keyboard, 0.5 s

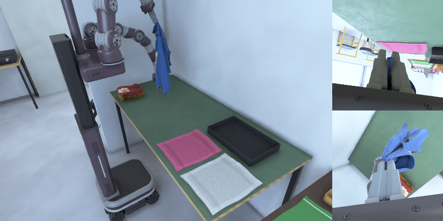R -85 197 1432, 31 92 24, -19 31 -93, 2. L -100 678 1447, 4 62 -78, 100 0 5, 9. Base. Camera 1629, -4 52 85, 100 7 0

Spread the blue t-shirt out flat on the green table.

R> d17 f7 s26 i1 e3 j2 x2 L> a7 r10 w27 i3 q3 l2 x3
